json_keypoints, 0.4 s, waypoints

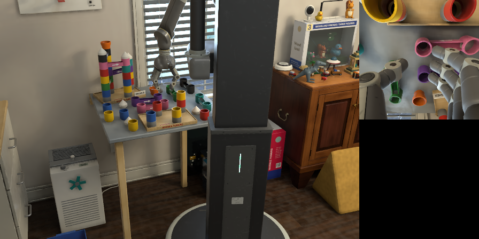R 524 285 845, 0 1 -100, -27 96 1, 42, tips 0 -34 176, 30 32 178, 0 32 178, -30 31 178. Base. Camera -1356 247 1526, 91 -2 -42, -2 -100 -1
{"arm": {"points": [524.6, 284.3, 964.8, 532.8, 255.3, 844.5, 515.8, 315.1, 845.0], "thumb": [0.0, -33.9, 175.7], "index": [30.3, 31.9, 178.4], "middle": [0.0, 31.7, 178.0], "ring": [-30.3, 31.1, 178.4]}, "base": [0.0, 0.0, 0.000]}

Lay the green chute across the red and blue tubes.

{"arm": {"points": [678.3, 242.5, 923.2, 688.1, 213.8, 803.1, 669.3, 272.8, 803.4], "thumb": [0.0, -33.2, 175.7], "index": [30.3, 31.2, 178.0], "middle": [0.0, 32.2, 178.1], "ring": [-30.3, 30.7, 178.0]}}
